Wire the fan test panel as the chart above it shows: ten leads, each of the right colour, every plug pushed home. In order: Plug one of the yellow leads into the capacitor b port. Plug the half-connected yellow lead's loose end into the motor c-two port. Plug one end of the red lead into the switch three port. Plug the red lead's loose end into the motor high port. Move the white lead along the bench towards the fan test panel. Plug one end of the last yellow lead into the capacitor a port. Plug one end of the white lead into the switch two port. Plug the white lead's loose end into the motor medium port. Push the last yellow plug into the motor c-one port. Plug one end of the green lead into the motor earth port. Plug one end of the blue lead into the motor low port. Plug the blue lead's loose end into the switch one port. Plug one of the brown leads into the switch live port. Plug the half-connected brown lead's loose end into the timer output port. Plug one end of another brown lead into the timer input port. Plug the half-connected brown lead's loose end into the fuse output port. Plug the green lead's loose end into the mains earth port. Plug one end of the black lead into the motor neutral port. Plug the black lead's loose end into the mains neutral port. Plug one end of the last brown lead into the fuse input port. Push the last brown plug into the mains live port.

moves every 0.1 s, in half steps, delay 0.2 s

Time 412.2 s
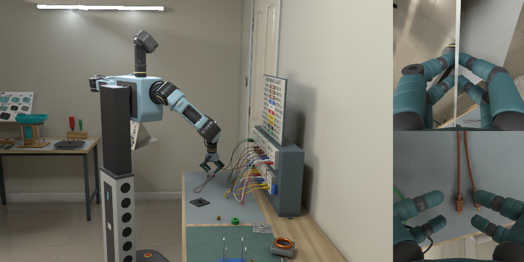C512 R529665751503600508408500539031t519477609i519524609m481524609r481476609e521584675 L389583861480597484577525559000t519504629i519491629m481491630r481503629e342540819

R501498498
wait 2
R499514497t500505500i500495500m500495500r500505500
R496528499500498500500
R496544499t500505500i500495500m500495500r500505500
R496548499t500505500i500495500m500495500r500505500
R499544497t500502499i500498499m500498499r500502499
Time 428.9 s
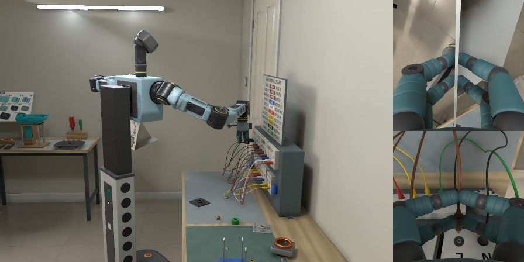C512 R572617738504600500495500600000t519494610i519507609m481510608r481490608e531567672 L389583861480597485577525559000t518504629i519491629m481491630r481503629e342539819

hold
hold
R501500498500498496500
R503500497500496489500
R505500498501496485500
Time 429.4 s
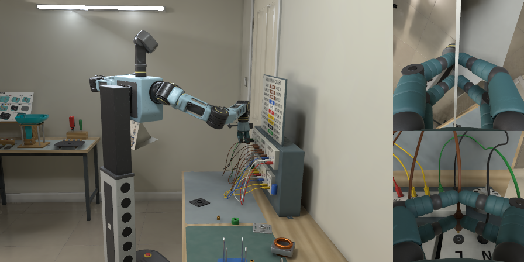C512 R573617738505600500495500600000t519494610i519507609m481510608r481490608e531567672 L389583861480597484577525559000t518504629i519491629m481491630r481503629e342539819

R505500498
R507500498
R510500497
R510500497
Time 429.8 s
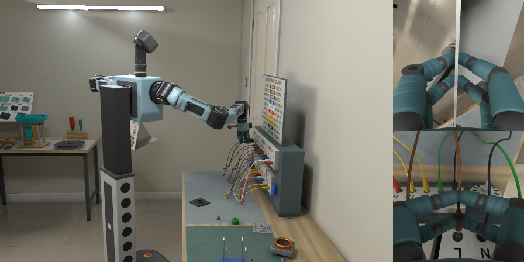C512 R574617738511599500493500600000t519494610i519507609m481510608r481490608e530567671 L389583861480597484577525559000t518504629i519491629m481491630r481503629e342539819

R510500497
R507498498
R507498498
R507498498
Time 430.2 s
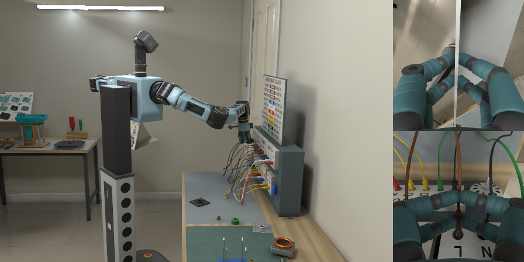C512 R575617738511599500493500600000t519494610i519507609m481510608r481490608e531567672 L389583861480597484577525559000t518504629i519491629m481491630r481503629e342539819

R510500497
R510500497
R510500497
R510498497t500504497i500494496
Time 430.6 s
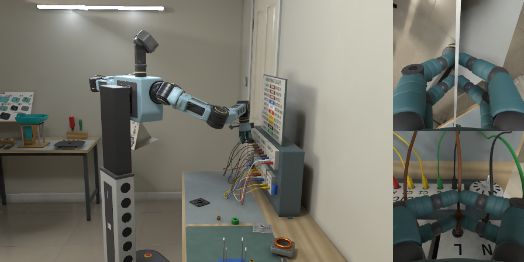C512 R577617739511599500493500600000t519494610i519507609m481510608r481490609e531567672 L389583861480597485577525559000t518504629i519491629m481491630r481503629e342539819

R510498497m500496497r500505497
R510500497t500505497i500493496m500495497
R511500498t500505496i500493495m500494496r500506496
R511500498i500492495r500507496
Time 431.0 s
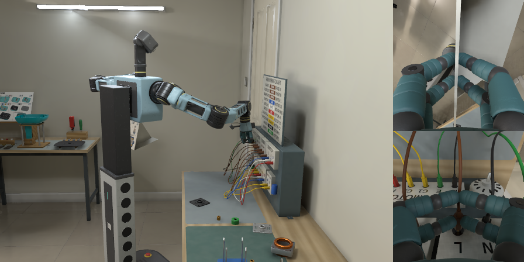C512 R578617739512599500493500600000t519494609i519507609m481510608r481490609e531567673 L388583861480597485577525559000t518504629i519491629m481491630r481503629e342539819

R511500498t500506496i500491494m500493496r500507495
R511498498t500506495m500493495r500508494
R499500497i500490493m500492495
Rt500507495m500492494r500509494
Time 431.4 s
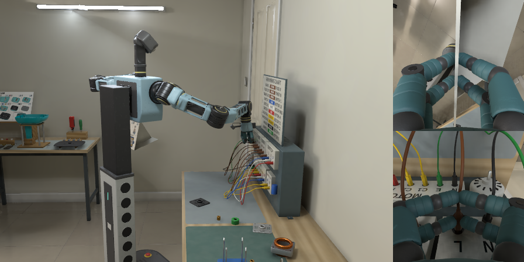C512 R579617739511599500493500600000t519494609i519507609m481509608r481490609e531567674 L388583861480597485577525559000t518504629i519491629m481491630r481503629e342539819

hold
hold
hold
hold
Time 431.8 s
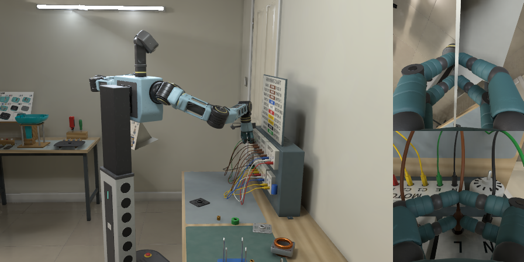C512 R579617739512599501493500600000t519495609i519507609m481509608r481490609e531567674 L389583861480597484577525559000t518504629i519491629m481491630r481503629e342539819

R501498496
R503496497501500503500
R508496496
R511496498
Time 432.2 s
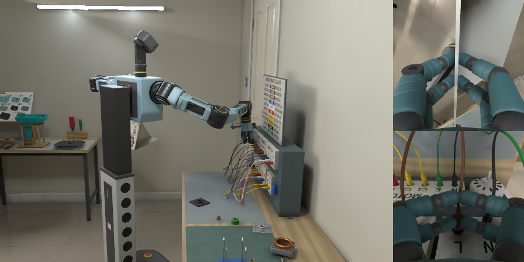C512 R579617739511599501493500600000t519495609i519507609m481509608r481490609e531567674 L389583861480597484577525559000t518504629i519491629m481491630r481503629e342539819

R516496497
R518498498 Lt500482490i500534472m500538469
R518498496i500490492r500509493
hold
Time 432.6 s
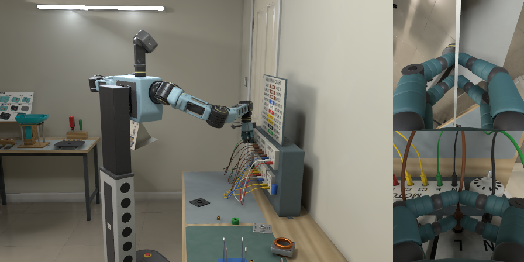C512 R579617739510599501493500600000t519495609i519507609m481509609r481490609e531566675 L388583861480597485577525559000t518504629i519491629m481491630r481503629e342539819

R514500497
hold
hold
hold
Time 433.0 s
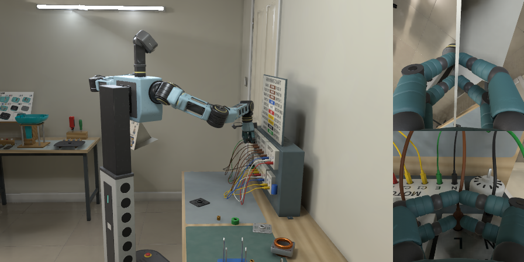C512 R580617739510599501493500600000t519495609i519507609m481509609r481490609e532566675 L388583861480597485577525559000t518504629i519492629m481491630r481503629e342539819

hold
hold
R501498496
R495498496t500502497i500494495m500495496r500506496
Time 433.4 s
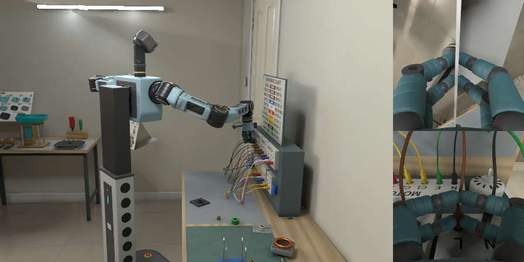C512 R580617739511599501493500600000t519495609i519507609m481509609r481490609e532566675 L388583861480597485577525559000t518504629i519492629m481491630r481503629e342539819

R493498495t500495499i500503498m500502499r500499498
R493494495t500490500i500509500m500506500r500495500
R493480497t500490500i500510500m500507500r500494500
R486464497m500506501
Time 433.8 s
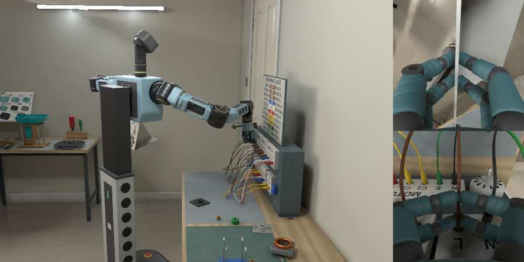C512 R580617739511599501493500600003t519490609i519509608m481511608r481489608e531566674 L389583861480597484577525559000t518504629i519492629m481491630r481503629e342539819

R453454495i500503500m500503500
R414454491t500495500i500506500m500506500r500494500
R373464485499498502500t500493500i500507500m500507500r500492500
R348472473499494502500
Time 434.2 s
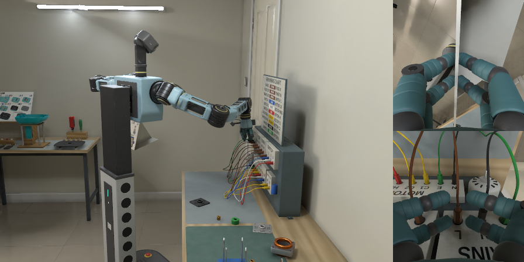C512 R574611739511599501493500600019t519482609i519517609m481517609r481483609e531565671 L389583861480597484577525559000t518504629i519492629m481491630r481503629e342539819

R346480443500484500500i500504500
R359484409500470500500
R389486373501456498500m500501500
R417486352500446500500
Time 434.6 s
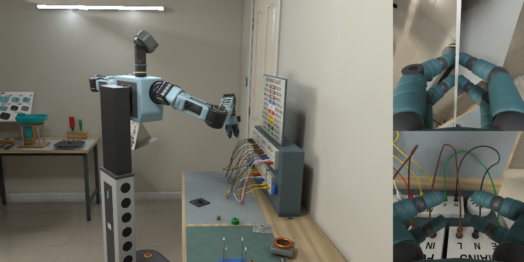C512 R551607732513599503486499599031t519476609i519523609m481523609r481476609e527563656 L389583861480597484577525559000t518504629i519492629m481491630r481503629e342539819

R441486337501440498500
R458484333501436498500e371272382
R469482331501436498500
R477482332503436499500
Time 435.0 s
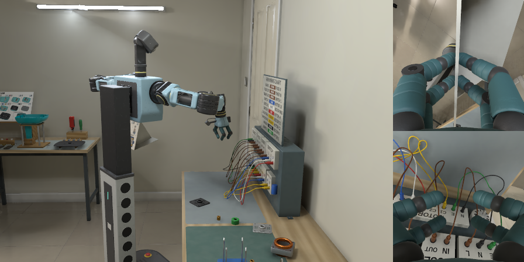C512 R540605708514599507456500590031t519476609i519524609m481524609r481476609e513536632 L389583860480597484577525559000t518504629i519492629m481491630r481503629e342539819

R484482336503440497500
R489484346506444496500
R492486373504456495500
R496492402503466497500
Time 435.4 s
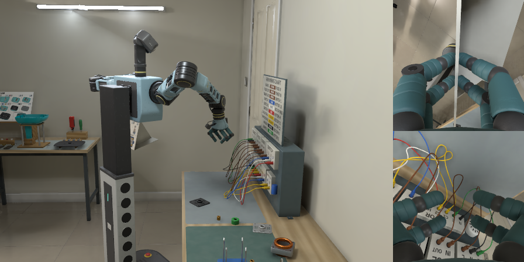C512 R537602683512598513428499570031t519476609i519524609m481524609r481476609e488510625 L388583861480597484577525559000t518504629i519492629m481491630r481503629e342539819

R497496439501478498500
hold
hold
hold
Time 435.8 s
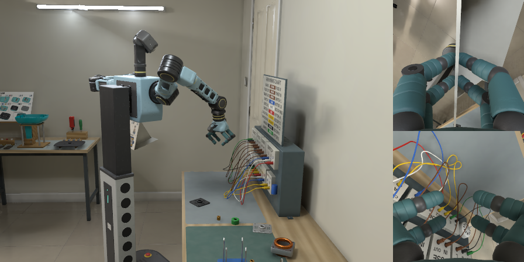C512 R536601671511598517419500558031t519476609i519524609m481524609r481476609e477507624 L388583860480597485577525559000t518504629i519492629m481491630r481503629e342539819

hold
hold
B500498498
B500492494
B499483487
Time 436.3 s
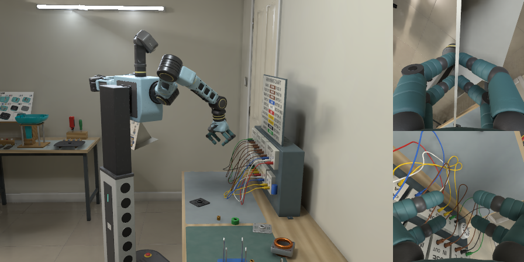C512 R536601670511598516418500558031t519476609i519524609m481524609r481476609e477507624 L389583861480597485577525559000t518504629i519492629m481491630r481503629e342539819

B498474479
B498466471
B497458465
B496451460
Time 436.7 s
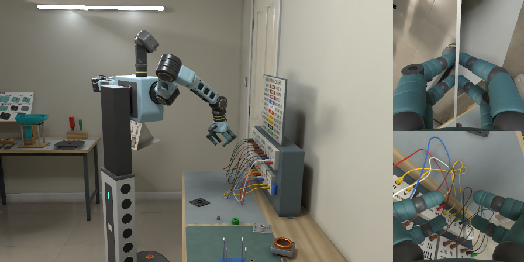C512 R538601659512598515421500561031t519476609i519524609m481524609r481476609e477507612 L399583856480597485580525555000t518504629i519492629m481491630r481503629e354539815

B496445455
B495440450
B494436447
R500500496 B494434445
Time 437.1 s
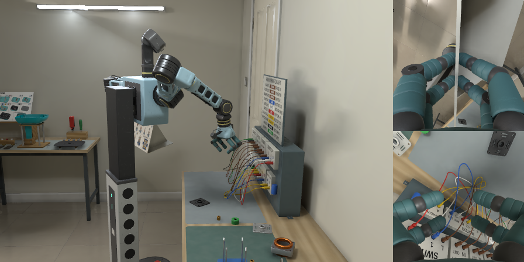C512 R541601626514598514429500571031t519476609i519524609m481524609r481476609e475507586 L428583839478597488586525545000t518504629i519492629m481491630r481503629e379539804

B494433444
B494433444
B494434445
B495436447
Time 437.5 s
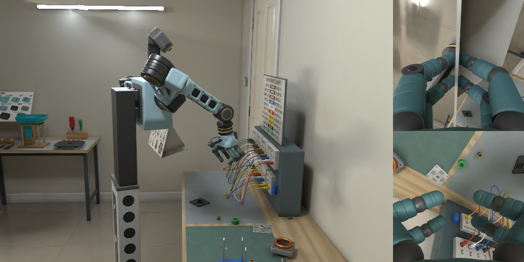C512 R539601583516598512442500581031t519476609i519524609m481524609r481476609e467507555 L461583811476597492592525530000t518504629i519492629m481491630r481503629e407539785

B495440450
B495445455
B496451459
B497457465
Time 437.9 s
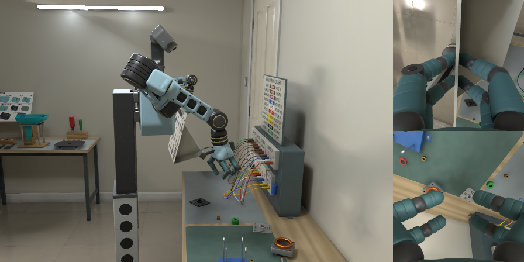C512 R531601544517598509455500589031t519476609i519524609m481524609r481476609e455507528 L488583781475597496595525516000t518504629i519492629m481491630r481503629e430539764

B498465471
B498473478
B499482485
B500491493
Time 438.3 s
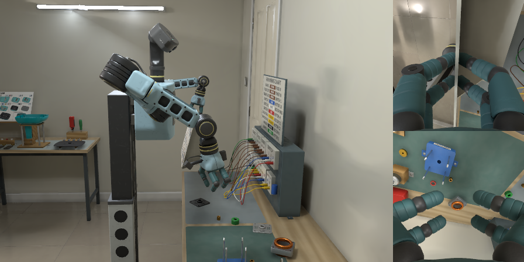C512 R522602519518598508464499593031t519476609i519524609m481524609r481476609e446507512 L503583759475597498597525507000t518504629i519492629m481491630r481503629e442539750

hold
hold
hold
hold
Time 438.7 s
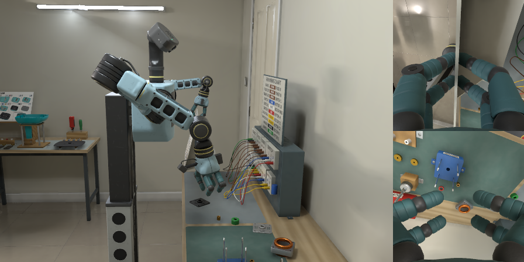C512 R520601515518598507465500594031t519476609i519524609m481524609r481476609e445507510 L505583755475597499597525505000t518504629i519492629m481491630r481503629e444539747

hold
L502496488
L504498482
L510502472
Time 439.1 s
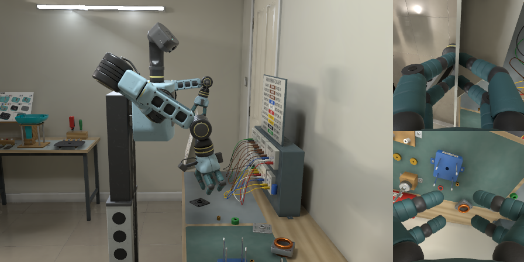C512 R520601515518598507465500594031t519476609i519524609m481524609r481476609e445507510 L505583755475597498597525505000t518504629i519492629m481491630r481503629e444539748

L516504463
L521506450
L527506440501498503500
L532508426
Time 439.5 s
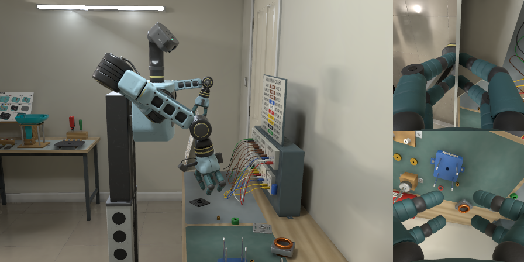C512 R520601515518598507465500594031t519476609i519524609m481524609r481476609e445507510 L507584751475597499597525505000t518504629i519492629m481491630r481503629e446539748

L536510415
L537512405502498501500
L541514396
L539514389501498503500
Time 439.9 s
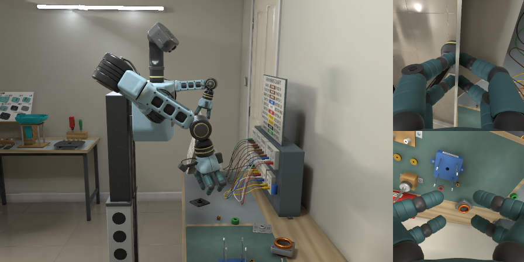C512 R520601515518598507465500594031t519476609i519524609m481524609r481476609e445507510 L512585739474596499596526506000t518504629i519492629m481491630r481503629e452539750

L537516384
L534516380499498502500
L530516379500498500500
L526514378500498500500
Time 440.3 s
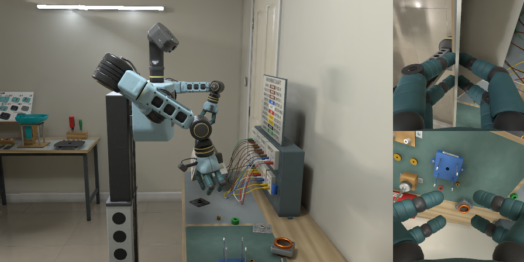C512 R520601515518598507465500594031t519476609i519524609m481524609r481476609e445507510 L519588722473596500596527507000t518504629i519492629m481491630r481503629e465539751

L523514376500498500500
L521514375499498502500
L518516377e607508471
L516516376500498500500t501482489i499534473m499537469r499467473e608504463
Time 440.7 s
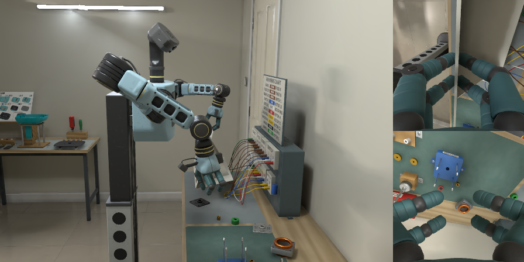C512 R520601515518598507465500594031t519476609i519524609m481524609r481476609e445507510 L523591703472596500596528508000t518504629i519492629m481491630r481503629e481541749

L518516377500498500500e610510451
L520516377500498500500e612508441
L526516379e608512433
L537516388500498500500
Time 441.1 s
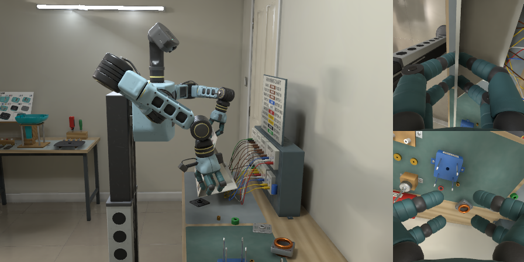C512 R520601515518598507465500594031t519476609i519524609m481524609r481476609e445507510 L527594683471596501595528509000t519504629i519492629m481491630r481503629e498542742

L551516402
L567516429500498500500
L578514457
L580510481
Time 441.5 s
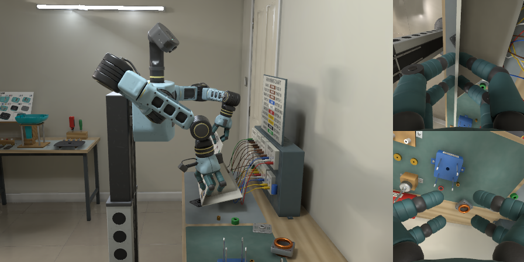C512 R520601515518598507465500594031t519476609i519524609m481524609r481476609e445507510 L533597666471596501595529510000t519504629i519492629m481491630r481503629e513544731

L574508496
L564506500
L552504502
L539502504
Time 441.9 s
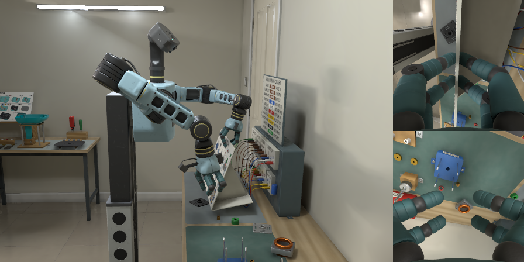C512 R520601515518598507465500594031t519476609i519524609m481524609r481476609e445507510 L546599662470595501595530510000t519504629i519492629m481491630r481503629e519545724

L528500504
hold
L507498503
hold
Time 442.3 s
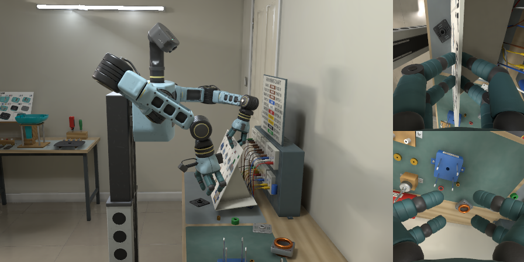C512 R520601514518598507465500594031t519476609i519524609m481524609r481476609e445507510 L552600662470595501595530510000t519504629i519492629m481491629r481503630e521545722

hold
hold
L501500503499502497500
L507500505500502496500
L515502510500502494500
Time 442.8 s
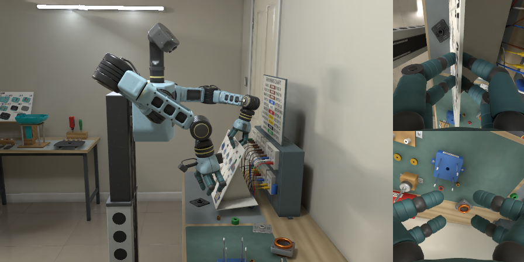C512 R520601515518598507465500594031t519476609i519524609m481524609r481476609e445507510 L553600662471596501595529510000t519504629i519492629m481491629r481503630e521545722

L522504515502500490500
L527508519500500487500m500536470
L531508520500500487500
L533508521500500487500
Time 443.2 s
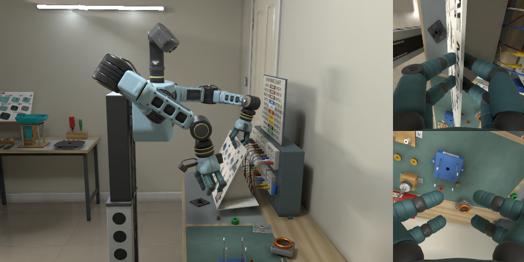C512 R520601514518598507465500594031t519476609i519524609m481524609r481476609e445507510 L556600664475597501596525510000t519504629i519492629m481491629r481504630e521545722

L531508520500500487500t500481489i500533474m500536472r500465472
L524506515502500490500
L519504513502500490500
hold
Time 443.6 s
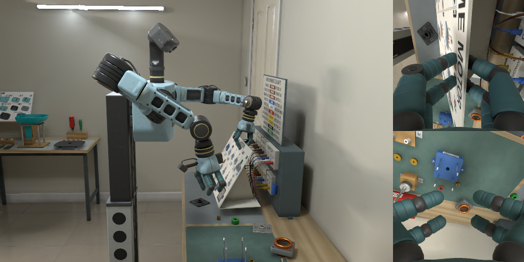C512 R520601515518598507465500594031t519476609i519524609m481524609r481476609e445507510 L561602667480598501598520510000t519505630i519492628m481492629r481504630e520545723

L504500506
hold
Lt500480488m500535473r500464471
hold
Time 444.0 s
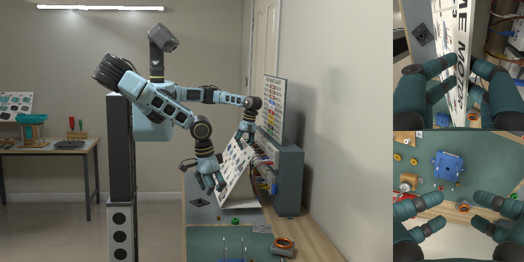C512 R520601515518598507465500594031t519476609i519524609m481524609r481476609e445507510 L563603668483598501598517510000t519505630i519492628m481492629r481504630e520545723

hold
L495498502501502503500
L488498504500502504500i500532476r500464470
L481496506501502509500
L473496509499500515500
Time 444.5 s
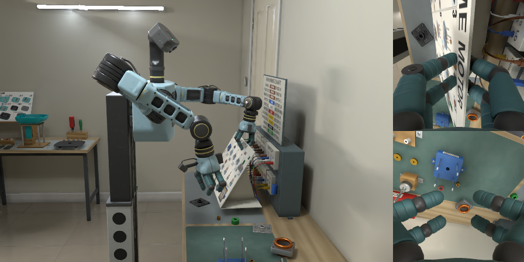C512 R520601515518598507465500594031t519476609i519524609m481524609r481476609e445507510 L563603668482598501598518510000t519505630i519492628m481492629r481504630e520545723

L464496510499500519500
L455496513500502523500
L446496514500502528500
L441496514500502530500
